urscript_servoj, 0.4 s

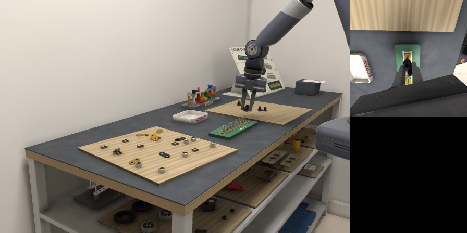R joints -18 38 98 2 38 71, 478 139 77, 10 6 -99, -81 -57 -11, 19. Torso joints 501. Base. Camera -447 1120 381, 79 -55 -25, -57 -82 1
servoj([-0.3079, 0.6677, 1.7027, 0.0402, 0.6590, 1.2390])
rq_move(210)
set_torso([0.501])
set_base([0.000, 0.000, 0.0000])

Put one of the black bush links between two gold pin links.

servoj([-0.5480, 0.6808, 1.6923, -0.0556, 0.6035, 1.7911])
rq_move(255)
set_base([0.000, 0.000, 0.0005])
